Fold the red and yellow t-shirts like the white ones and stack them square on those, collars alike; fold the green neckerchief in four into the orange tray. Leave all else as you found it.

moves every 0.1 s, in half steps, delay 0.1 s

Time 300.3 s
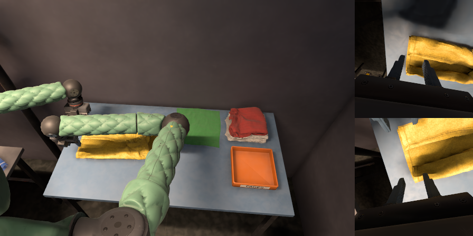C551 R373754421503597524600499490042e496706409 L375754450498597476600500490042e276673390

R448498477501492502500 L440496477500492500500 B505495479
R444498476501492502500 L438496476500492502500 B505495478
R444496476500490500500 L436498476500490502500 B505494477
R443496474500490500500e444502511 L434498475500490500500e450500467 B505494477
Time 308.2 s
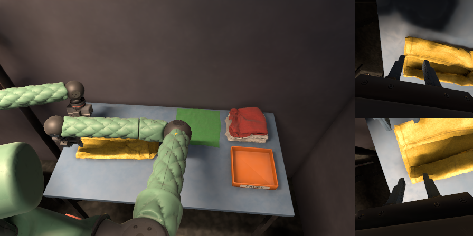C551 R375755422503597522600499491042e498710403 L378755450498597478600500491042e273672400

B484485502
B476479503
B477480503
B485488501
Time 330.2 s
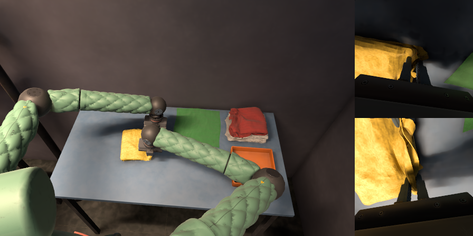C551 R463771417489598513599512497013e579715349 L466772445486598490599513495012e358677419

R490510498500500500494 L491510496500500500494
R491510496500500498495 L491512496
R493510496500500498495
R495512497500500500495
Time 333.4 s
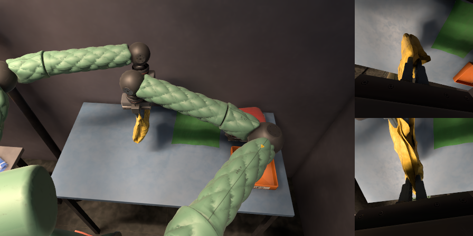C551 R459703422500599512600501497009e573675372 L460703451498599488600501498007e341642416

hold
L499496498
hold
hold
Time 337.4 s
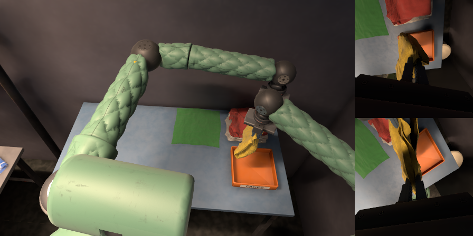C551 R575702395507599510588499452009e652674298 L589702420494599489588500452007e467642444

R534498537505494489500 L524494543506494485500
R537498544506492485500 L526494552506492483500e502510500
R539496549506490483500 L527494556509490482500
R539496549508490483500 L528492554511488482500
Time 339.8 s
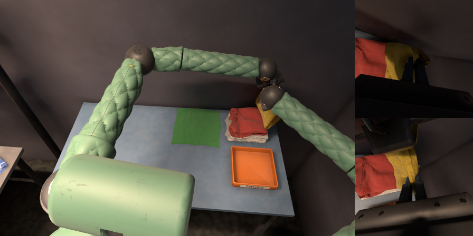C551 R611711442543576548589454494009e649669306 L611708470545581538588454494006e460650447

hold
hold
hold
hold
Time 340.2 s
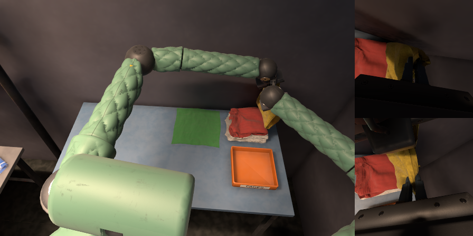C551 R611711442543577548589454494009e649669306 L612708470545581538588454494006e460650447

hold
hold
hold
hold
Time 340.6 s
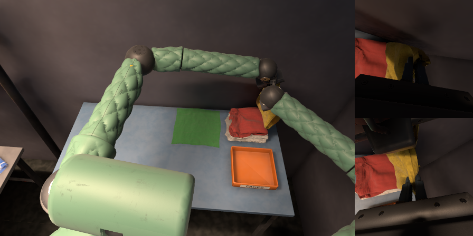C551 R611711442543577548589454494009e649669306 L612708470545581538588454494006e460650447

hold
hold
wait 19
R507496498500502498500 L509498498500502498500
R517496496 L521498497
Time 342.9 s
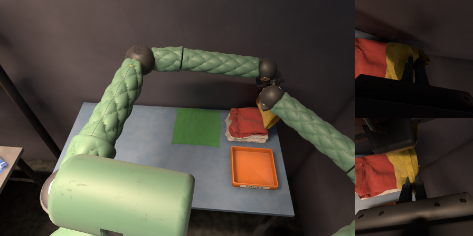C551 R611711442543577548589454494009e649669306 L612708470545581538588454494006e460650447

R528500495499504498500 L532502496500504498500e544512488
R534504494499506496500 L538504495501506496500
R532512496499506494500 L538510495501506494500
R526518496500504492500 L532520496500504492500
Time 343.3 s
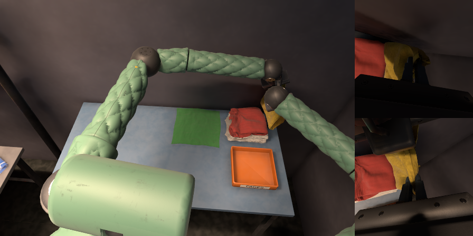C551 R617712442547576546587452490009e650669304 L619709469548580536587452491006e465650446

R516528496500504492500 L521528499500502492500
R507534498499502494500 L511534497499502494500
R500528498499500496500 L502528499
R499518498 L498518500501500496500
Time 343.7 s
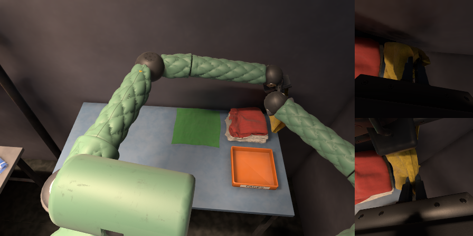C551 R621719441551574544585448489009e650672304 L624716469552578535585448489006e469656445

R488504499501500496500e492504517 L488506499501500496500
R477500501499498494500 L475500500499498494500
R467496502498498491500 L465498502500498492500
R460500503498498491500 L457500506499498489500
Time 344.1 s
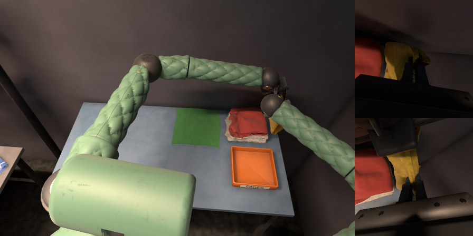C551 R619721441552573545584447489009e649672305 L622718469554577535584446489006e466658446

R458500504499498489500 L456502504499498489500
R460502503499496489500 L456504504499498489500e463518509
R463502501499498489500e481504535 L458504502499498489500
R463504501499498489500 L458504502499498489500
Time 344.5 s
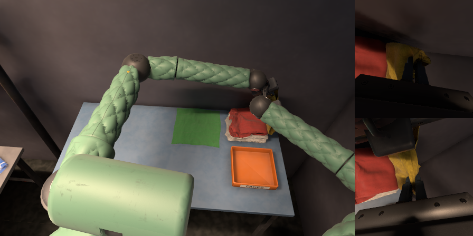C551 R610722442557569545580440491009e647673310 L612720470559572535579439491006e455660449

R463504501499498487500 L458506502499498489500
R463512501499498489500 L458514502499498489500
R465510502499498489500 L462512503499498489500
R469512501499498489500 L462516503499498489500
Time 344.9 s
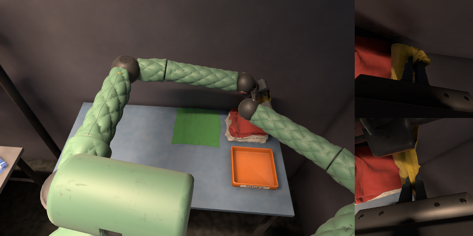C551 R603725443562565545575434493009e643673316 L603722471564568536574433493006e444664451

R467514500499498487500 L463518501499500489500
R467514500499500487500 L465516502499500489500
R469516501499500489500e474508537 L465518502499500489500
R469518501499500489500 L467520500499500489500
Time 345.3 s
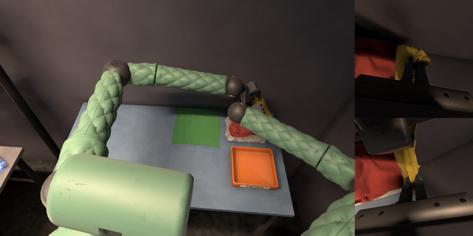C551 R596728444566560545569428494009e639675322 L595726472569563535569428494006e433670451

R473520500499500489500 L469524499499500489500
R471524499497500489500 L469526501499500489500
R476524498499500489500 L473528500499500487500
R476524498499500489500 L476526498500500490500
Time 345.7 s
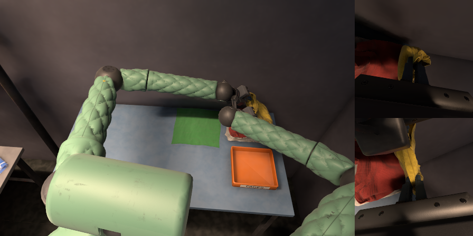C551 R590734445571555544563423495008e635676328 L589732472574558534563423495006e424677451

R484520498500500492500 L480522497500500492500
R488512497499500494500 L488512497
hold
R499498496
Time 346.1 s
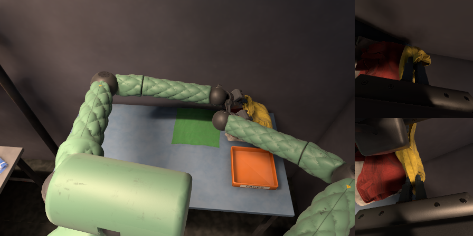C551 R586738445574552543559419496008e631679332 L585736473577555534559420495006e418683450

L500498498
hold
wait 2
R503496497 L503496497
R503494495
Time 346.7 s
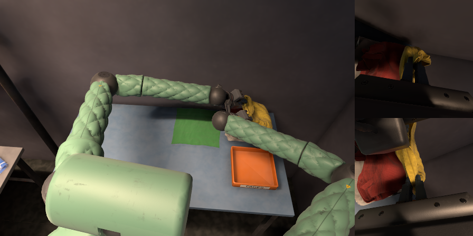C551 R586738445574552543559419496008e631679333 L585737473577555534559420495006e418684450

hold
R501496496
L500498498
hold
hold
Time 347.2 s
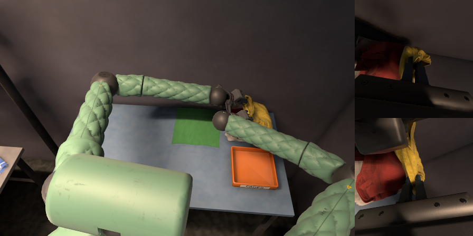C551 R587738444574552543559419496008e632679332 L585737473577555534559420495006e418684450

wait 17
R497502497500500498500 L497504497499500496500
R490510498499500494500e486504517 L492510498499500494500
R486518497498500491500 L486520499500500492500
R486520499498502491500 L484522498500500492500
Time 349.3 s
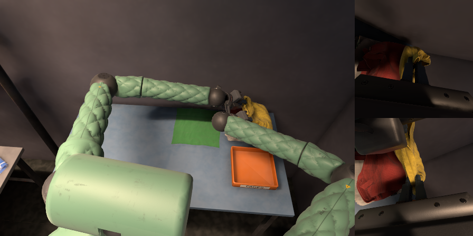C551 R586739444575551543558418496008e630679333 L584738473578553533558418496006e417686449

R484524496498502491500 L484526498498502491500
R486522497500502490500 L486524499499502489500
R488522497500502490500 L488526497500500490500
R488524497499500489500 L488528497500500490500
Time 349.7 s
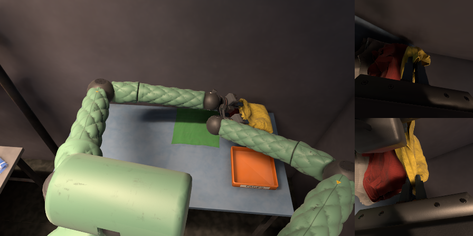C551 R583744445578546542552415496008e627682337 L581744473581548532552415496006e412693447

R488526497499500489500 L490528498499502489500
R490526498498502491500 L490526500499502489500
R492518498498502493500e479514518 L494520499
R497508497499502496500e484506515 L496512499501500496500
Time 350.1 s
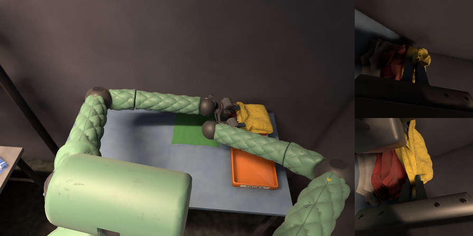C551 R580751445582541541546411496008e622686341 L578750473585543531546411496006e408702444

R500502498
R500500498500500498500 L501500496500500498500
hold
R499496496
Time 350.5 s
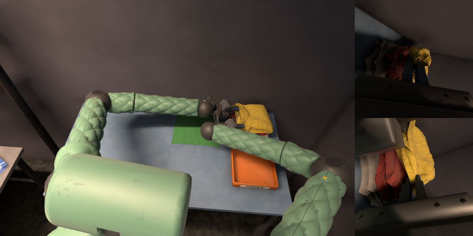C551 R580753445583539540544410496008e621686342 L578753473586541531544410496006e407705443

hold
L500496498
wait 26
R499496498
R495496497
R492498498 L499498498
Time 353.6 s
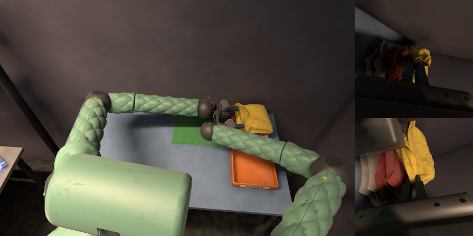C551 R580752445583539540544410496008e621686342 L578753473586541531544410496006e407705443

R490498498
R490498498 L497498497
R491498496
R493498496
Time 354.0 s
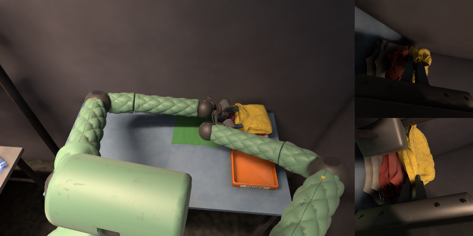C551 R578753445583539540544410496008e620686343 L578753473586541531544410496006e407705443

R495496497 L500496498
hold
hold
hold
